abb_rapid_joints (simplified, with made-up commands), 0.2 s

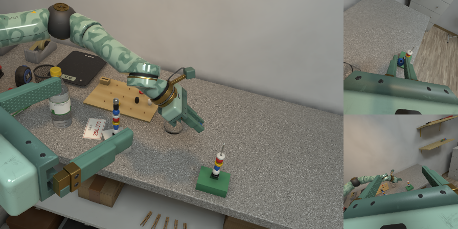R joints 64 66 -1 140 -118 77 16, 373 -215 1447, 80 60 -7, 60 -80 -3, 110. L joints 93 30 -97 86 -146 57 43, 669 116 1098, 73 -20 -66, -26 -97 0, 18. Torso joints 401. Base. Camera 375 -514 1699, 25 73 -64, 97 -23 11
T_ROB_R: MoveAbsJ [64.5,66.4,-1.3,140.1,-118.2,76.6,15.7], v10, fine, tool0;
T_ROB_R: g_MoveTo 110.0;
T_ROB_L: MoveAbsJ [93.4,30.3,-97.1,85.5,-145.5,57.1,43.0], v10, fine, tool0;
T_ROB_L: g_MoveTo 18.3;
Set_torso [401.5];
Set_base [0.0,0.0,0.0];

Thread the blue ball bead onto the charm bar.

T_ROB_R: MoveAbsJ [64.7,66.3,-1.5,140.1,-118.3,76.6,15.8], v10, fine, tool0;
T_ROB_L: MoveAbsJ [93.6,23.4,-97.0,79.8,-147.2,60.3,45.4], v200, fine, tool0;
T_ROB_L: g_MoveTo 12.3;
Set_base [0.0,0.2,0.0];
